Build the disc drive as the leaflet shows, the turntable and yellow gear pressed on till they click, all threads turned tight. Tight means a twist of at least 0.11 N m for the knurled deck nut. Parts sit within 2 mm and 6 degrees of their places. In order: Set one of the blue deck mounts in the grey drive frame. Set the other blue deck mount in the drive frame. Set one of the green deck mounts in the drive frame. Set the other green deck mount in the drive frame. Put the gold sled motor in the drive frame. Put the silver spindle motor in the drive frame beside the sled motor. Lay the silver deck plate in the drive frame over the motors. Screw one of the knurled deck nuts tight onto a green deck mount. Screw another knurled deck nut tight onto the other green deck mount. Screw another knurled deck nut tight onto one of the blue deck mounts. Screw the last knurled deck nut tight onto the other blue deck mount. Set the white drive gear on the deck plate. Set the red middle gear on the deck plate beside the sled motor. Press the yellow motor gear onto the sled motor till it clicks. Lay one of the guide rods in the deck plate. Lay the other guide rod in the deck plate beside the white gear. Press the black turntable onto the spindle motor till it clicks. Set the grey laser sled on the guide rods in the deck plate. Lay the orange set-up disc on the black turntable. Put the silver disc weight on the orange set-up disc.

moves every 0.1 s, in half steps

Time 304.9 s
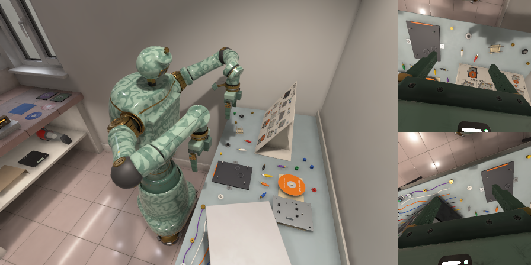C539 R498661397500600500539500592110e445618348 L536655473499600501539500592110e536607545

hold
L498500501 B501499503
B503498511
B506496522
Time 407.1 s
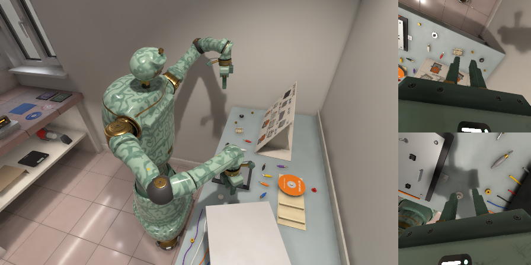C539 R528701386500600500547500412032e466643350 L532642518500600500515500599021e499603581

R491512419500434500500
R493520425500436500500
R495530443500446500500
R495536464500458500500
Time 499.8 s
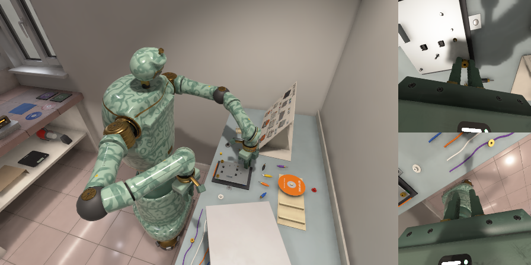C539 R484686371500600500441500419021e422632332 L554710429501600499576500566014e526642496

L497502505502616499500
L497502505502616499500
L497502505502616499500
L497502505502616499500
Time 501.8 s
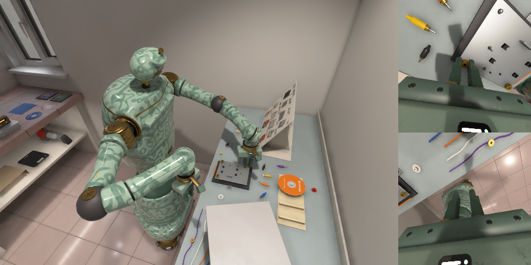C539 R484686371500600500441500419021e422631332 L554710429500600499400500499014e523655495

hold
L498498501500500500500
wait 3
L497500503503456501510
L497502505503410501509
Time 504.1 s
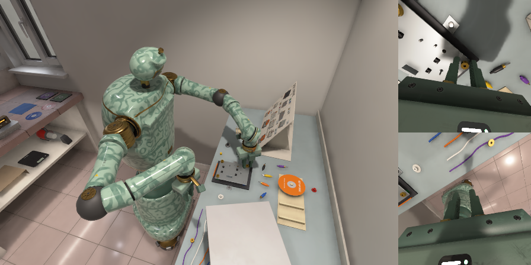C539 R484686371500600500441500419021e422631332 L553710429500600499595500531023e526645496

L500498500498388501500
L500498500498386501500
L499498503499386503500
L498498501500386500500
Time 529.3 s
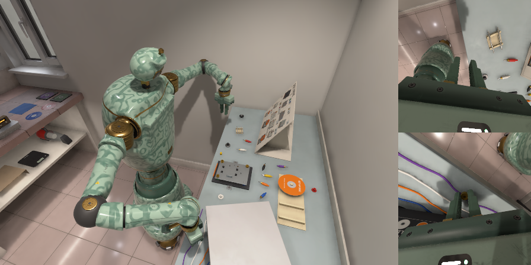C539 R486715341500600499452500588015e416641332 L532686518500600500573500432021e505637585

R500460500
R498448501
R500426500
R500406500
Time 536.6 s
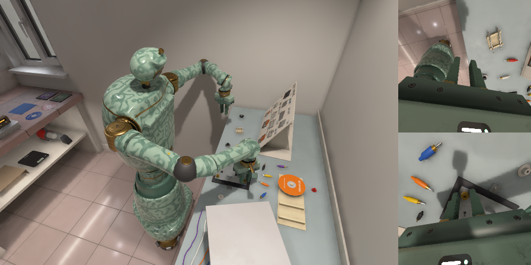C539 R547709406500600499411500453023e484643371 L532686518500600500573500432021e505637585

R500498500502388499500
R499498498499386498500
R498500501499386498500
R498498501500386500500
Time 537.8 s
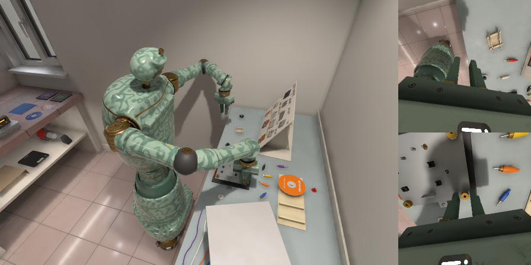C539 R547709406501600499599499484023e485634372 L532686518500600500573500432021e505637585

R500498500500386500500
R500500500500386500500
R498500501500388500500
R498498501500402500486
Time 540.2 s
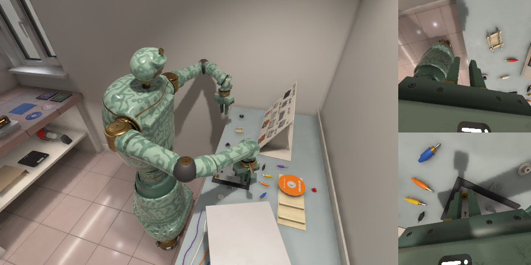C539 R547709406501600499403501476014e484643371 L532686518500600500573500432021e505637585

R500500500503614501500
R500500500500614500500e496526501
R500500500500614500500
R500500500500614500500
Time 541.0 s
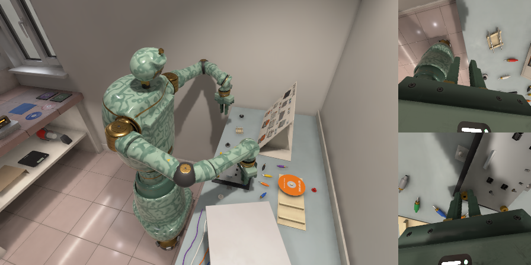C539 R547709406500600499472501596014e483651372 L532686518500600500573500432021e505637585

hold
hold
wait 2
R500500500502454499510
R500500500502408499509
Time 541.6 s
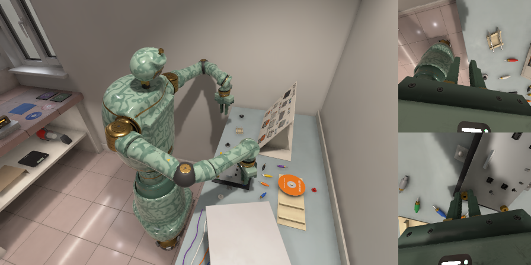C539 R547709406500600500462500593016e483651372 L532686518500600500573500432021e505637585

R500500500500388500500
R500498500500386500500
R498498501500386500500
R498498501500386500500
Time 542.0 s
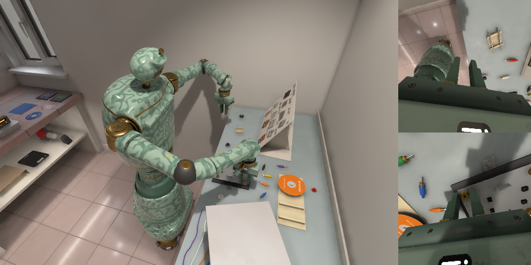C539 R547709406500600500406500535023e483647371 L532686518500600500573500432021e505637585

R498498501500386500500
R498498501500388500500
R500498500502388499500
R500498500502386499500
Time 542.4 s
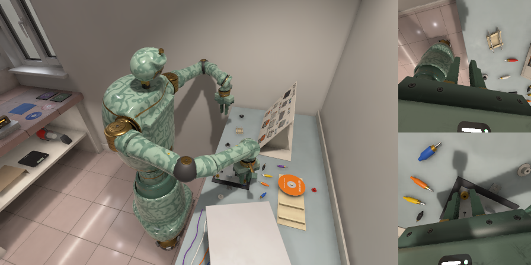C539 R547709406500600500411500454023e484643371 L532686518500600500573500432021e505637585

R498498501500386500500
R498500501499386498500
R500500500500386500500
R499498498500388500500
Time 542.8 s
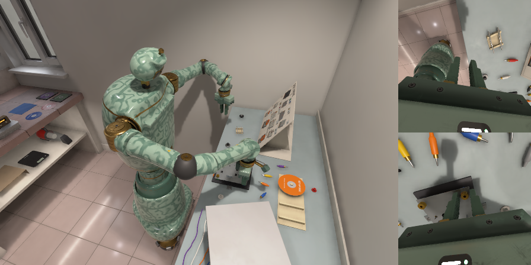C539 R547709406500600499475499403023e485640372 L532686518500600500573500432021e505637585

R498498501500388500500
R498498501500386500500
R500498500502386499500
R500500500502386499500
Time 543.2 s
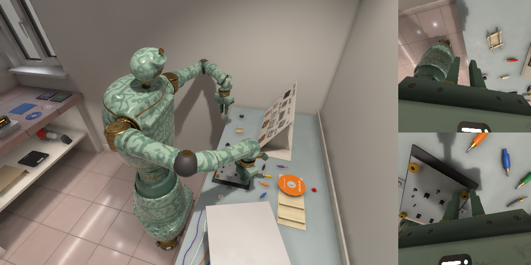C539 R547709406500600499555499416023e485637372 L532686518500600500573500432021e505637585

R500500500500386500500
R498498501500386500500
R498498501500386500500
R500498500500386500500
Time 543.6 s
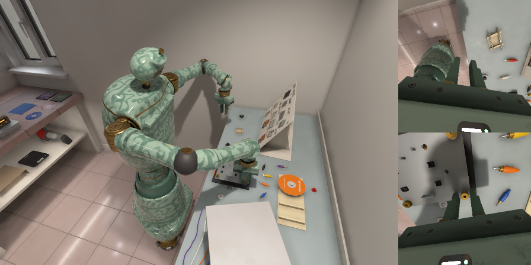C539 R547709406500600499599499484023e485634372 L532686518500600500573500432021e505637585

R500498500500388500500
R500498500500388500500
R498500501500386500500
R498500501500402500486
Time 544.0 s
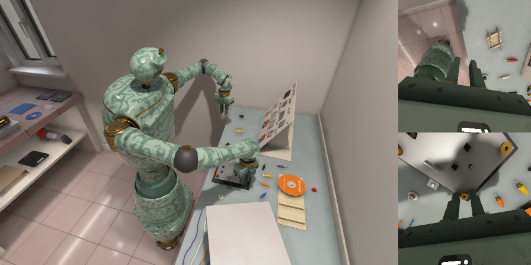C539 R547709406501600499578500562023e486633373 L532686518500600500573500432021e505637585

R498498501500478500500
R499498498500562500500
R500498500500606500500
R500498500500614500500
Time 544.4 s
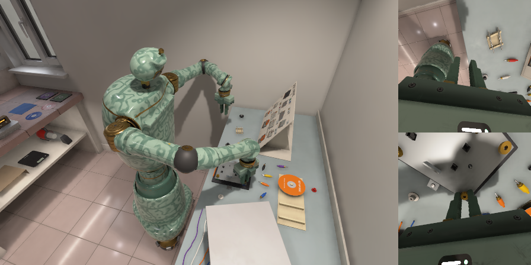C539 R547709406500600499585500552014e485633373 L532686518500600500573500432021e505637585

R500498500500614500500
R500498500500614500500
R499498498500614500500e496516495
R497498499500614500500
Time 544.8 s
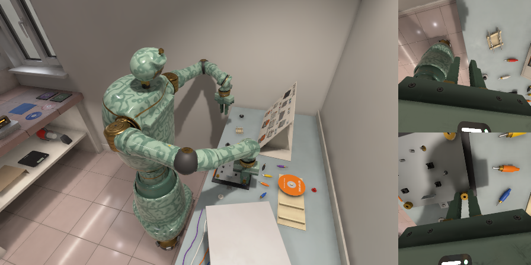C539 R547709406500600499593500462014e485635372 L532686518500600500573500432021e505637585

R498498501500614500500
R498498501500614500500
R498498501500614500500
R498498501500614500500
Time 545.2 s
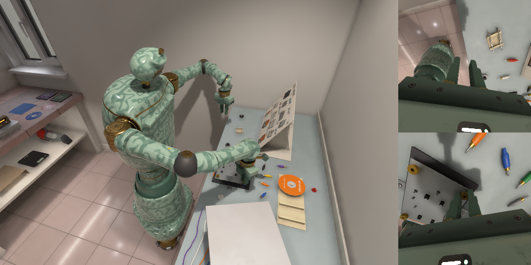C539 R547709406500600500534499406014e485638372 L532686518500600500573500432021e505637585

R498500501500614500500
R498500501500614500500
R498500501500614500500
R498500501500612500500
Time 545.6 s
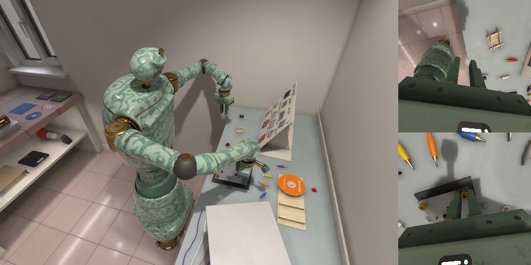C539 R547709406500600500453500412014e484640371 L532686518500600500573500432021e505637585

R498500501500612500500
R498500501501614502500
R498500501501614502500
R498500501500614500500
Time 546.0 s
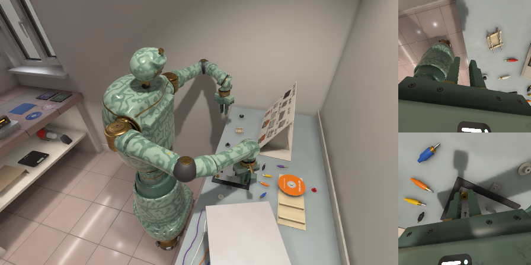C539 R547709406500600500403500476014e484643371 L532686518500600500573500432021e505637585

R498500501500614500500
R500500500500614500500
R500500500500614500500e497524503
R500500500500612500500
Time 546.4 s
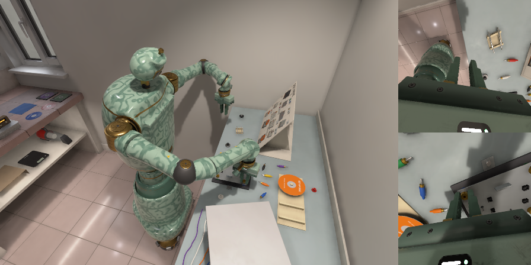C539 R547709406501600499417501556014e483647371 L532686518500600500573500432021e505637585

R500500500500612500500
R500500500500606500500
R500500500500568500500
R500500500500526500500
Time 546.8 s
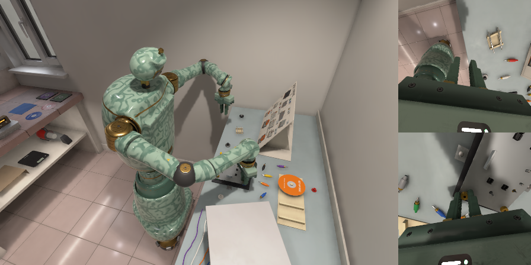C539 R547709406500600499472501596014e483651372 L532686518500600500573500432021e505636585

hold
hold
R500500500500454500510
R500500500502406499508
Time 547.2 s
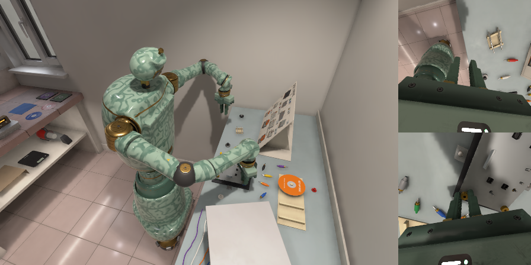C539 R547709406500600499463501593017e483650372 L532686518500600500573500432021e505636585

R500500500500386500500
R498498501500386500500
R498496501500386500500
R498498501500388500500
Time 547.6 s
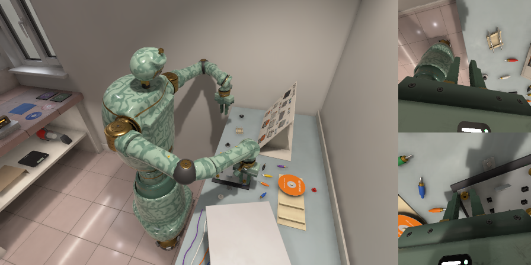C539 R547710406500600500406500534022e483646371 L532686518500600500573500432021e505636585

R500498500500388500500
R500500500502386499500
R500498500502386499500
R497500499500386500500
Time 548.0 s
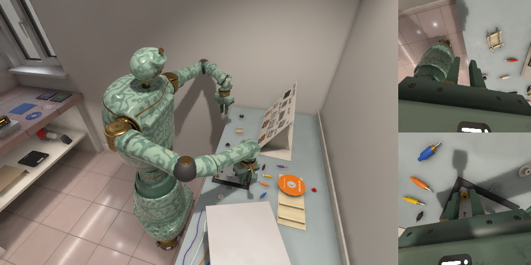C539 R547710406500600500411500454022e484643371 L532686518500600500573500432021e505636585

R498498501500386500500
R498498501500386500500
R500498500500388500500
R500498500500388500500
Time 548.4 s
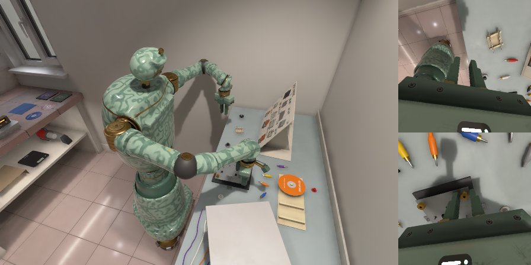C539 R547709405500600499474499403022e485639372 L532686518500600500573500432021e505636585

R498500501500386500500
R498498501502386499500
R500498500502386499500
R500498500500386500500
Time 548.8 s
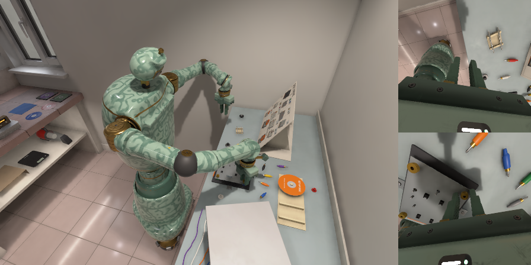C539 R547709405500600499555500416022e485637372 L532686518500600500573500432021e505636585

R498500501500386500500
R498498501500386500500
R498500501500388500500
R500498500500388500500
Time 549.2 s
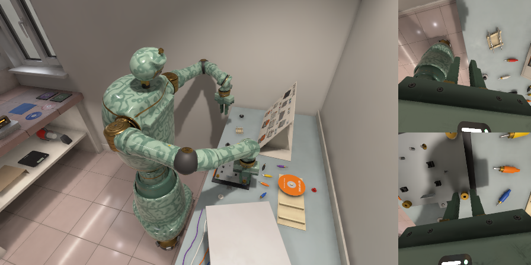C539 R547710406500600499599500484022e485634373 L532686518500600500573500432021e505636585

R500498500500386500500
R500498500502386499500
R498500501501386502500
R500498500500402500486
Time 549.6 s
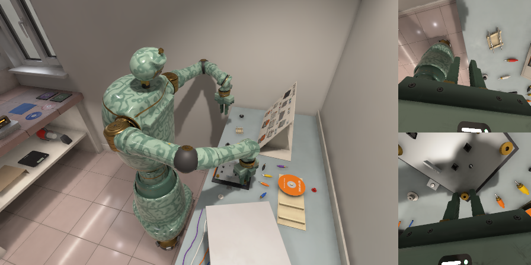C539 R547710406500600499578500563022e486633373 L532686518500600500573500432021e505636585

R500498500500480500500
R497500499500562500500
R500500500500606500500
R500500500500614500500
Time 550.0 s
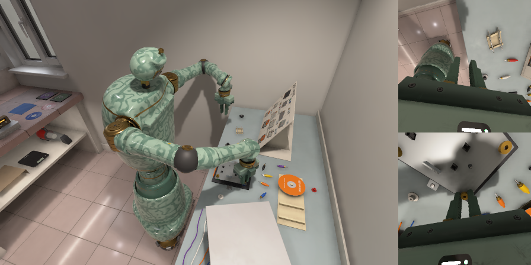C539 R547710406500600499590500543014e485633373 L532686518500600500573500432021e505636585

R500500500500614500500
R498500501500614500500e498516494
R498500501500614500500
R498500501500614500500
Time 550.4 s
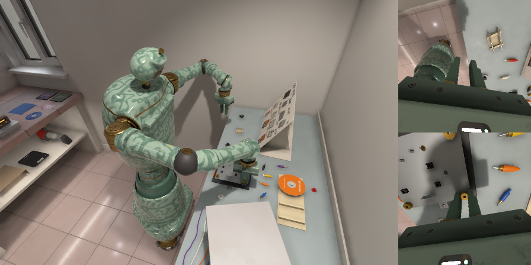C539 R547710406500600499596499472014e485635372 L532686518500600500573500432021e505637585

R498500501500614500500
R498500501500614500500
R498500501500614500500
R498500501500612500500
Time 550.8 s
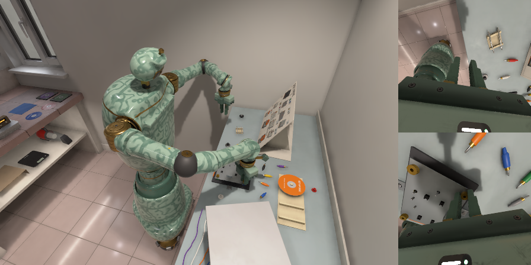C539 R547710406500600499533499406014e485638372 L532686518500600500573500432021e505637585

R498500501500612500500
R498500501500614500500
R498500501500614500500
R498500501500614500500
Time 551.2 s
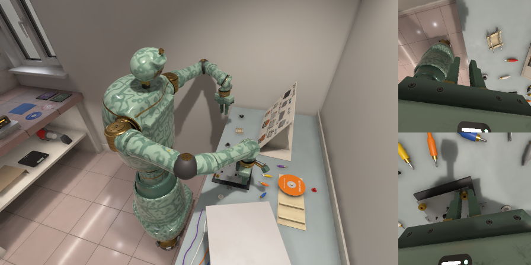C539 R547710406500600499453500412014e484640371 L532686518500600500573500432021e505637585

R500500500500614500500
R500500500500614500500
R500500500500614500500
R500500500500614500500
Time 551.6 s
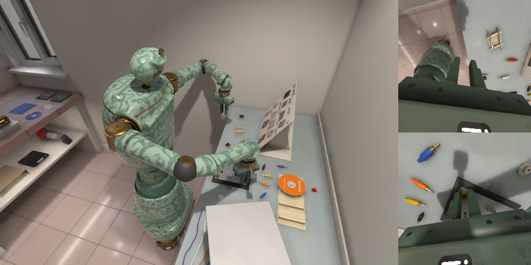C539 R547710406500600499403500476014e484643371 L532686518500600500573500432021e505637585

R500500500500614500500e494524500
R500500500500614500500
R500500500500612500500
R500500500500612500500
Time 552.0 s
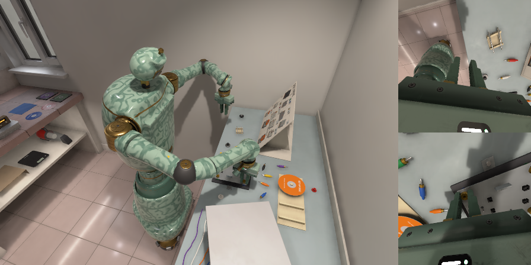C539 R547710406500600499417501555014e483647372 L532686518500600500573500432021e505637585

R500500500502614499500
R500500500502606499500
R500500500500568500500
hold
